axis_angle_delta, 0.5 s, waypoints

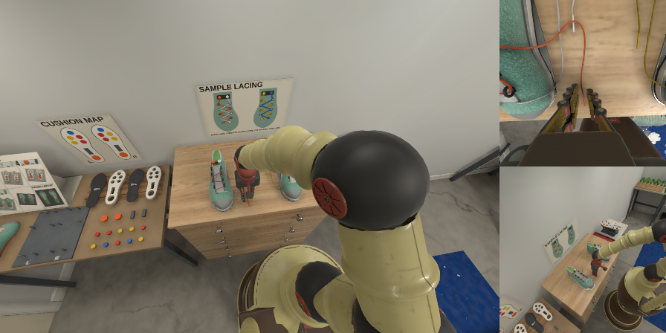R 413 137 983, 0 0 -100, -1 -100 0, 18. Camera 44 189 1733, 57 -9 -82, -16 -99 1

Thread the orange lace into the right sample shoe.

position: -0.2 -0.2 -1.6; rotation: -0.02 0.01 1.00 4.9
